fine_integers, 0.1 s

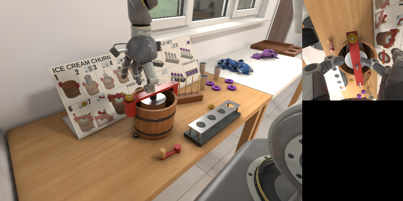R 535 -104 220, 0 0 -100, 97 -25 0, 41, tips 0 -34 158, 30 113 165, 0 30 160, -30 113 166. Camera 102 248 503, 63 -57 -52, -67 -74 -1
53488,-10421,22035,24865,19186,52,4063,0,-3351,15764,3034,11336,16532,0,3041,15957,-3034,11312,16619

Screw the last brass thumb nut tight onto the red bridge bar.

52133,-16255,22124,24886,19197,11,4185,0,-3399,15784,3034,12217,15861,0,3112,15936,-3034,12385,15799
